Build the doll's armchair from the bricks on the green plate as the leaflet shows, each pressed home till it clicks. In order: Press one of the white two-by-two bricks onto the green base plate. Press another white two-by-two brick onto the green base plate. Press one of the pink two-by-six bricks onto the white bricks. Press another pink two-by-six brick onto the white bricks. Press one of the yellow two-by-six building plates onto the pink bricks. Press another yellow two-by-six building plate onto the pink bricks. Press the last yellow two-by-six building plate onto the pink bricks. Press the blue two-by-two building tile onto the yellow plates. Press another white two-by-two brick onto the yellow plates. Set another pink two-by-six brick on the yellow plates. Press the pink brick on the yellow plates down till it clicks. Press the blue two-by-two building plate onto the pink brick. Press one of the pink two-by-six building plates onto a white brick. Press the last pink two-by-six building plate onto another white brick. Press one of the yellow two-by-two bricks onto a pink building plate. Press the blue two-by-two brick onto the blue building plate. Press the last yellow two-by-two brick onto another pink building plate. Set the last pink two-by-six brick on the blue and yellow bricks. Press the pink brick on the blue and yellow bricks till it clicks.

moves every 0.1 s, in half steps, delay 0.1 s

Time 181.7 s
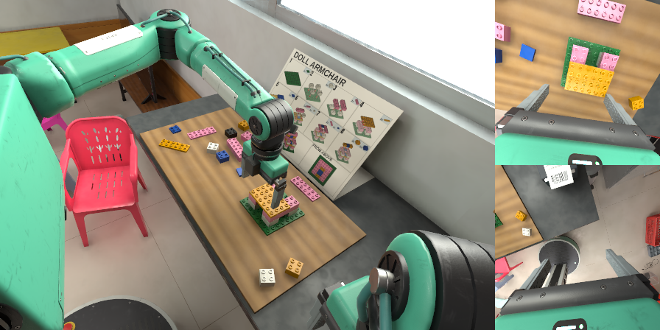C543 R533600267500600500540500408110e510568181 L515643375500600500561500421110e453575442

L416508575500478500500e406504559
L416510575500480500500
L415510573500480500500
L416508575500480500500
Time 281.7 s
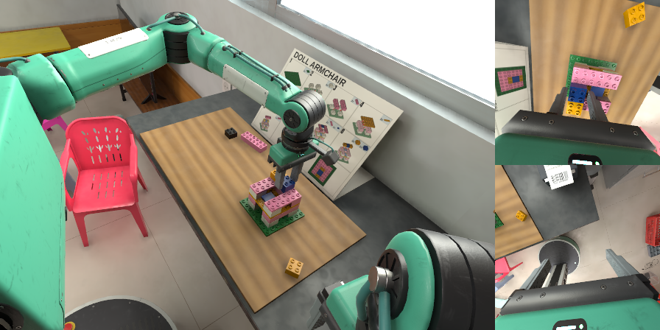C543 R534600267500600500540500408110e510568181 L534639378500600501417501445040e461574435

L500458452498480500500
L502486428500476500500e537486457
L505516409500476500500e548498444
L504536403500476500500
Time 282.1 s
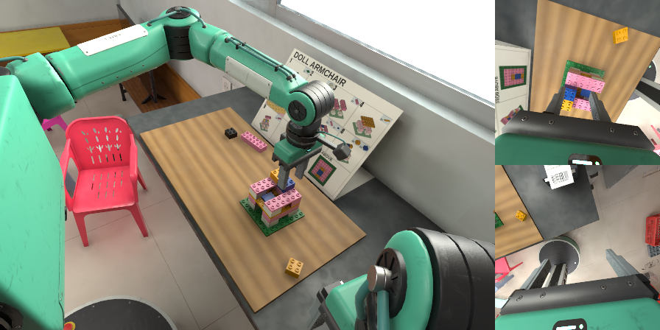C543 R533600267500600500540500408110e510568181 L535632369500600500424500435048e465570430

L503542408500476500500
L503546411500476498500
L503550413500476498500e541524437
L504548419498476500500
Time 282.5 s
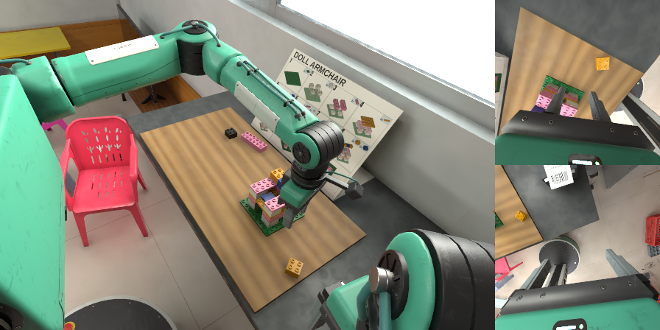C543 R534600267500600500540500408110e510568181 L536641348500600501437500422048e475574417

L503542430498478500500
L500538450500478498500
L499530468500478498500
L499516484498486498500
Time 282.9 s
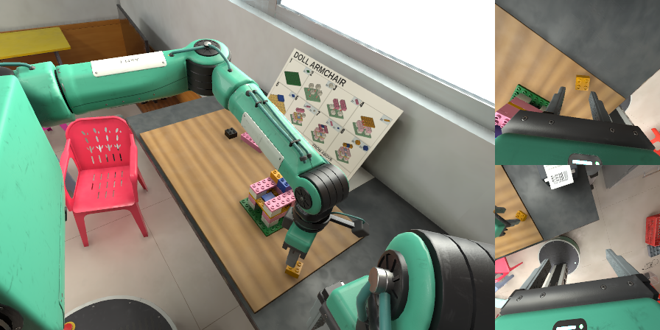C543 R534600267500600500540500408110e510568181 L537651333500600501452500412048e482579405

L498504496
L496498500500500500500
hold
L498500500
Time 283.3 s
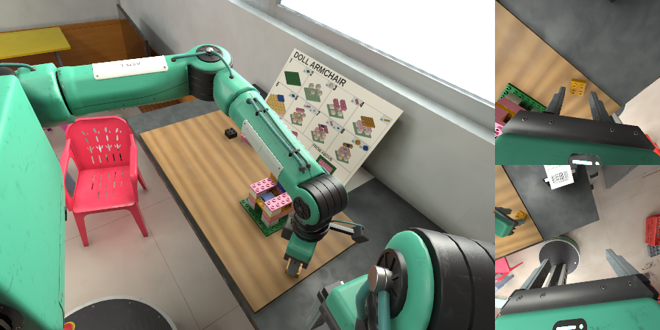C543 R533600267500600500540500408110e510568181 L537653331500600500458500409048e482580404

L498512502
L500526502500498500500
L500528502
L498522500e502512496
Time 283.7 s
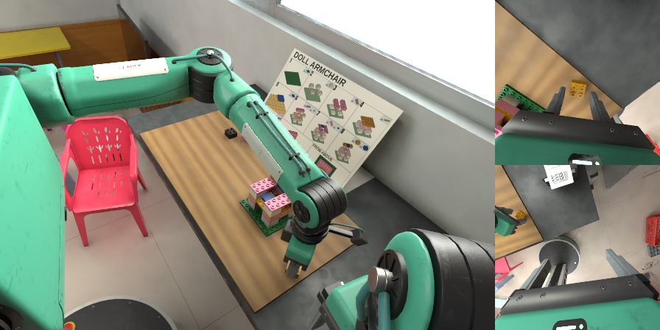C543 R533600267500600500540500408110e510568181 L538656331500600500458500409048e483582403

L498512500e500504498
L496506500e502504496
Le502502496
hold
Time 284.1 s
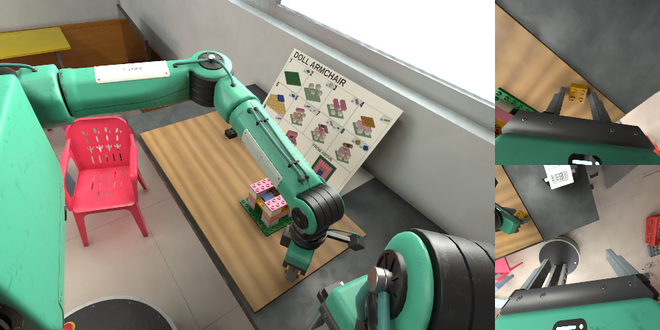C543 R533600267500600500540500408110e510568181 L538660331500600500459500409048e483584403

L498498502
L498498502500500500460
L498498502500500500460
L498498500500500498460
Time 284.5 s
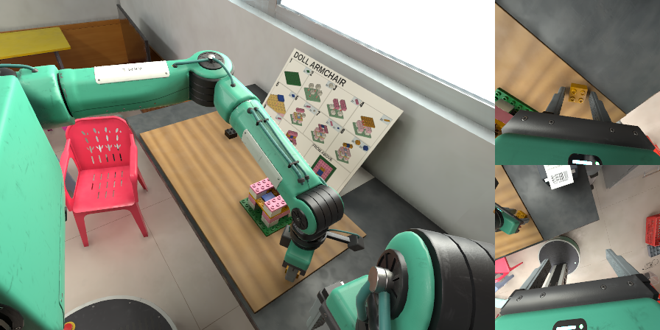C543 R533600267500600500540500408110e510568181 L538660331500600500459500409041e483583403

hold
L498496500
L498482502500508500500
L496464506500518500500
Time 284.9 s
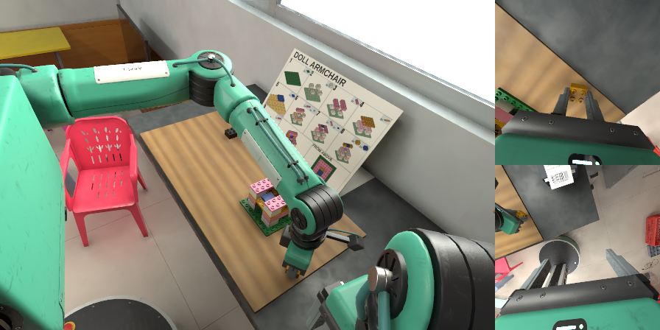C543 R533600267500600500540500408110e510568181 L538660331500600500459501409031e483583403

L496454524500522500500
L497450542500522502500
L499444562500520502500
L498440574500520500500
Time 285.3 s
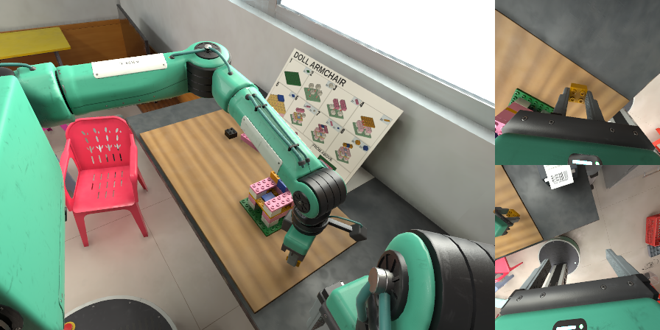C543 R533600267500600500540500408110e510568181 L538651336500600500446500416031e481579407

L498438580500520500500e468466551
L498438582500520500500
L500438582500522500500
L500442580500522500500
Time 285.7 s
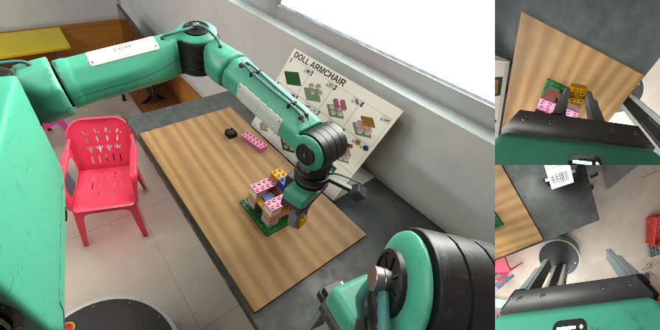C543 R533600267500600500540500408110e510568181 L538638352500600500433500425031e474572419

L500464574502520500500
L497490566502520502500e476498530
L498510546500520500500e487508519
L500518526500520500500e491512513
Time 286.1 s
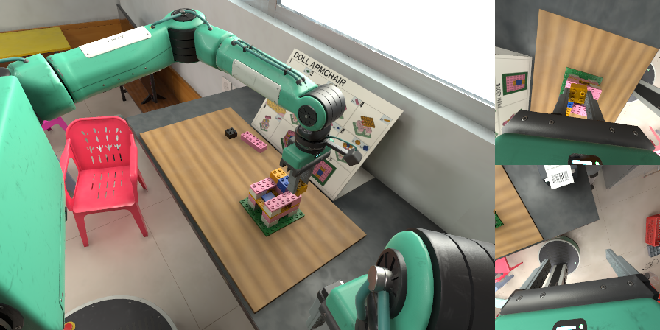C543 R533600267500600500540500408110e510568181 L538631368500600500422500437031e467570428

L499514512
L498504504500504500500
hold
L496498500
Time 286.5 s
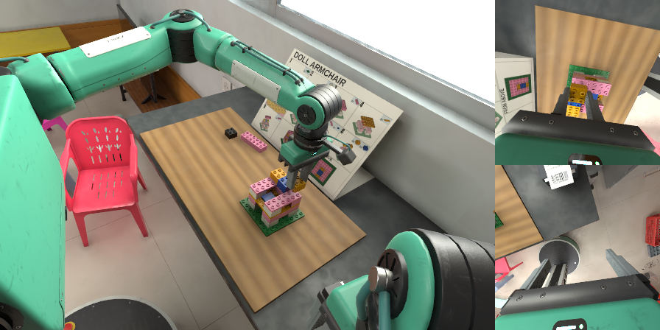C543 R534600267500600500540500408110e510568181 L539633372500600500417500445031e466571429

hold
hold
L500504498
L500512496
L498522496
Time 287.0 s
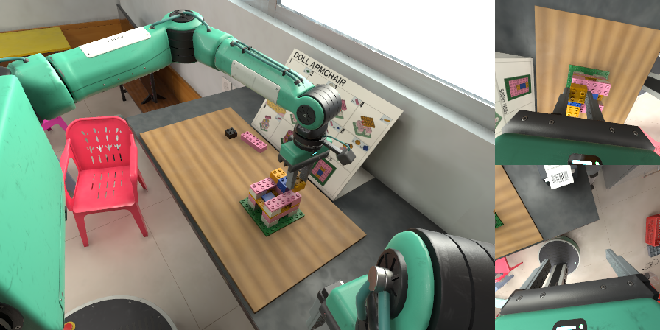C543 R533600267500600500540500408110e510568181 L539634372500600500417500445031e466571429

L498526500
L496522504
L496512504
L494504504
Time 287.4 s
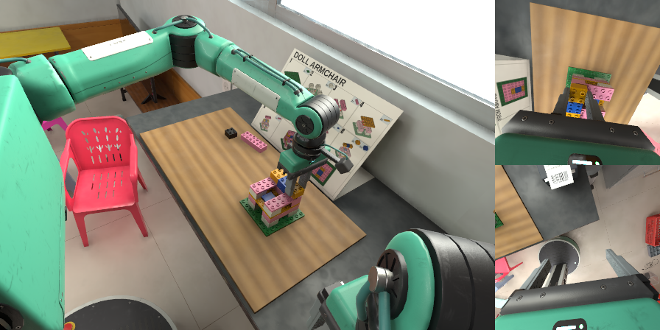C543 R534600267500600500540500408110e510568181 L539639371500600500417500445031e466574429

L494500504
L498500504
L500500502500502500500
L496498500
